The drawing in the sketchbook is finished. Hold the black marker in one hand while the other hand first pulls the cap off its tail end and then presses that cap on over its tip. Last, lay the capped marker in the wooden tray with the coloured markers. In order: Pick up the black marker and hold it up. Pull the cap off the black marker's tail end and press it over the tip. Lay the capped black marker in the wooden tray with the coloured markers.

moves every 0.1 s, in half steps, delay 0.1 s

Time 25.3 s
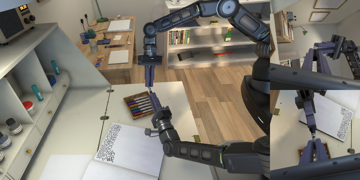C538 R510639433490588454408474470010e600559463 L513643421476474594532407483012e587614317

L496488529
L496486529
L497486528
hold
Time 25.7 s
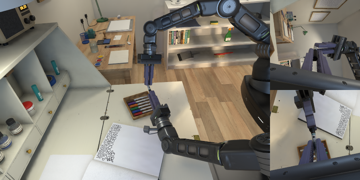C538 R509638435489589455408474470010e600559463 L512642424476474594533407483012e587614318

L503492510
L505496496
L507498488
L508500486
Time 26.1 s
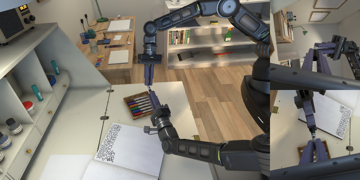C538 R510638434490589455408474470010e600559463 L513642423476474594532407483012e587614317

L507500488
L504500491
hold
hold
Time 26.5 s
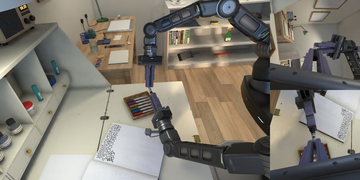C538 R511639431492588453408474469010e599559463 L514643420476474594532407483012e588614315

L502500497500500500514
hold
hold
hold
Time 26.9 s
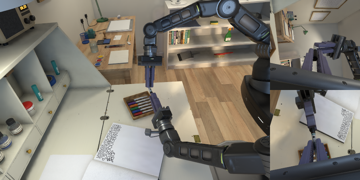C538 R511639431492588453408474469010e599559463 L514643420476475594532407483018e588614315

L501498498
hold
L503498500502500501510
L505502489
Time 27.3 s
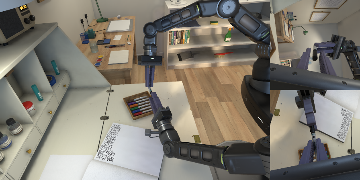C538 R511639431491588453408474469010e599559463 L513643419476474594532407483031e588614315

R502498501 L509504474
R497496510500504500500 L514504451
R495496524501510498500 L521504431500500500500
R488498543502528494500 L522502422
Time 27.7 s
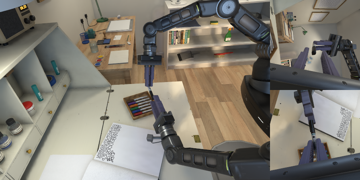C538 R510639433491588453408475471010e599559463 L515644411476474593532407483036e590614311

R478504561503546490500 L523496425
R475514568503554490500 L520496428
R476524567501556491500 L518496434
R475530561500558493500 L514496453
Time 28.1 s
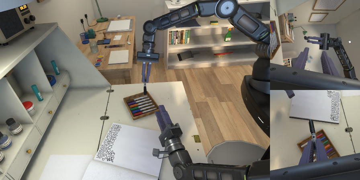C538 R505641446482590459402482505010e599560465 L520644395475474593532407483036e596610302

R477536558498556493500 L510496473
R480542555496556495500 L505498489
R479544552496556495500
R480548547495556496500
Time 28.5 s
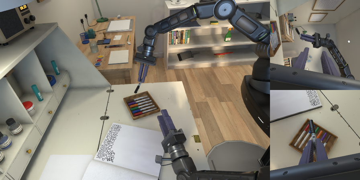C538 R500650459471590468412488547010e599561466 L521644389476474593532407483036e598608299

R480552545491556499500
R482554541490556500500e486518495
R486556537489556502500e486518492
R490558527489552502500
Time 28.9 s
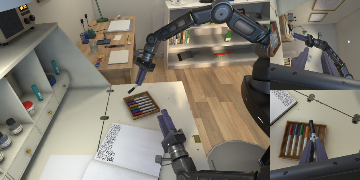C538 R495662468460589477440494580010e596564466 L521644389476474593532407482036e598609299

R492554521489546502500
R496540512493530502500
R499524504496512502500
hold
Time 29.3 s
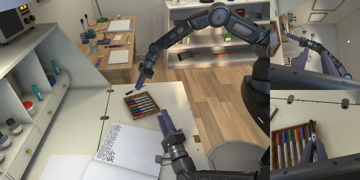C538 R493674472453587483466500594010e594568465 L521644389476474593532407482036e598609299

R503500500
hold
hold
R500510500
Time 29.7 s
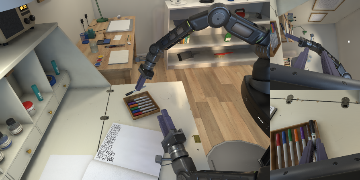C538 R493674472453587483466500594010e594569466 L521644389476474593532407482036e598609299

R500522500502498501500
R500530500502496501500
R501534498
R501530498
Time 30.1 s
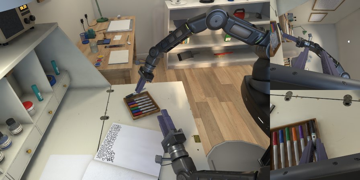C538 R493679472454587482464500593010e593571466 L521644389476474593532407482036e598609299

R503520500
R502510501
R502504501
hold
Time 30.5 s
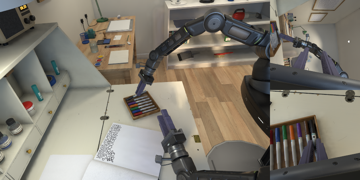C538 R493684472453587482464500593010e591575467 L521644389476474593532407482036e598609299

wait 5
R502498501
hold
hold
hold
R500498500500500500510
R502498501500500500505
R503498500
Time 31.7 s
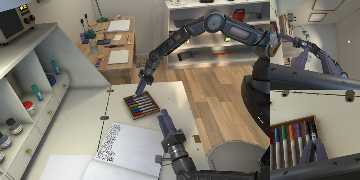C538 R493684472453587482464500593010e591575467 L521644389476474593532407482036e598609299

hold
hold
hold
R502492501
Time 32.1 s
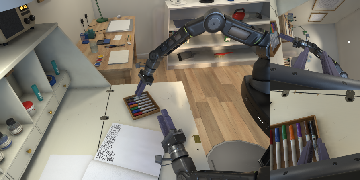C538 R493684472453587482464500593015e591575467 L521644389476474593532407482036e598609299

R502480501
R506458502500500500529
R510436503
R516420505
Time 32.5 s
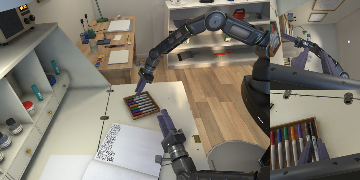C538 R493679472453587482464500593015e593572467 L521644389476474593532407482036e598609299

R521412508
R524420508e530452490
R521440508
R514464505 L501500498
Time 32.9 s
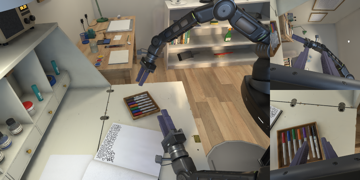C538 R497661474453587483464499593042e600560466 L521644389476474593533407482036e598609299

R508486503
hold
hold
hold
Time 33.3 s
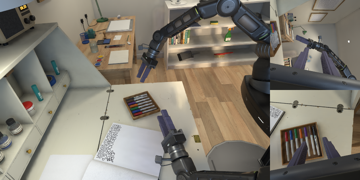C538 R499657474453587482464500593044e602557465 L521644389476474593532407482036e598609299

hold
hold
hold
hold
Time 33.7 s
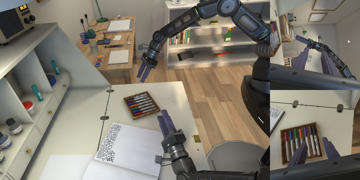C538 R499657474454587482464500593044e602557465 L521644389476474593532407482036e598609299

hold
hold
hold
hold
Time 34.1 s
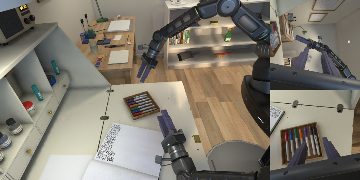C538 R499657474454587482464500593044e602557465 L521644389476474593532407482036e598609299

done
